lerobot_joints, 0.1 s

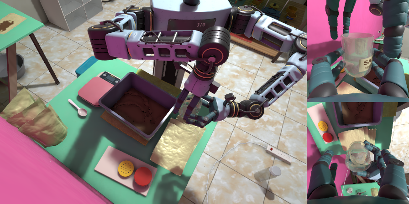R joints 111 23 -84 87 109 -105 -68, 456 -59 342, 0 0 -100, -71 70 0, 109, tips 19 -64 132, 19 61 133, -19 62 133, -19 -62 133. L joints 101 38 -120 100 34 42 143, 456 -55 289, -7 -100 0, -100 7 0, 57, tips 19 35 131, 19 -38 131, -19 -39 131, -19 37 131. Torso joints 603. Base. Camera 767 -242 828, -54 10 -84, 10 99 5
{"right_j1.pos": 110.7, "right_j2.pos": 23.3, "right_j3.pos": -83.6, "right_j4.pos": 87.2, "right_j5.pos": 108.6, "right_j6.pos": -104.7, "right_j7.pos": -67.8, "right_grip.pos": 98, "right_thumb_x.pos": 18.6, "right_thumb_y.pos": -64.0, "right_thumb_z.pos": 131.9, "right_index_x.pos": 18.6, "right_index_y.pos": 61.3, "right_index_z.pos": 132.6, "right_middle_x.pos": -18.6, "right_middle_y.pos": 61.9, "right_middle_z.pos": 132.7, "right_ring_x.pos": -18.6, "right_ring_y.pos": -61.7, "right_ring_z.pos": 132.8, "left_j1.pos": 101.2, "left_j2.pos": 38.4, "left_j3.pos": -119.9, "left_j4.pos": 100.0, "left_j5.pos": 34.2, "left_j6.pos": 42.2, "left_j7.pos": 143.1, "left_grip.pos": 51, "left_thumb_x.pos": 18.6, "left_thumb_y.pos": 35.2, "left_thumb_z.pos": 130.7, "left_index_x.pos": 18.6, "left_index_y.pos": -37.5, "left_index_z.pos": 131.2, "left_middle_x.pos": -18.6, "left_middle_y.pos": -39.1, "left_middle_z.pos": 131.3, "left_ring_x.pos": -18.6, "left_ring_y.pos": 36.9, "left_ring_z.pos": 131.1, "t1.pos": 602.6, "forward.pos": 0.0, "left.pos": 0.0, "turn_left.pos": 0.0}

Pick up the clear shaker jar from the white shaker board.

{"right_j1.pos": 110.7, "right_j2.pos": 23.3, "right_j3.pos": -83.6, "right_j4.pos": 87.2, "right_j5.pos": 108.6, "right_j6.pos": -104.7, "right_j7.pos": -67.8, "right_grip.pos": 100, "right_thumb_x.pos": 18.6, "right_thumb_y.pos": -65.5, "right_thumb_z.pos": 131.4, "right_index_x.pos": 18.6, "right_index_y.pos": 66.0, "right_index_z.pos": 131.3, "right_middle_x.pos": -18.6, "right_middle_y.pos": 65.3, "right_middle_z.pos": 131.7, "right_ring_x.pos": -18.6, "right_ring_y.pos": -66.4, "right_ring_z.pos": 131.6, "left_j1.pos": 101.2, "left_j2.pos": 38.4, "left_j3.pos": -119.9, "left_j4.pos": 100.0, "left_j5.pos": 34.2, "left_j6.pos": 42.3, "left_j7.pos": 143.1, "left_grip.pos": 37, "left_thumb_x.pos": 18.6, "left_thumb_y.pos": 6.0, "left_thumb_z.pos": 122.1, "left_index_x.pos": 18.6, "left_index_y.pos": 9.5, "left_index_z.pos": 112.5, "left_middle_x.pos": -18.6, "left_middle_y.pos": 10.0, "left_middle_z.pos": 112.4, "left_ring_x.pos": -18.6, "left_ring_y.pos": -8.9, "left_ring_z.pos": 112.3, "t1.pos": 602.6, "forward.pos": 0.0, "left.pos": 0.0, "turn_left.pos": 0.0}
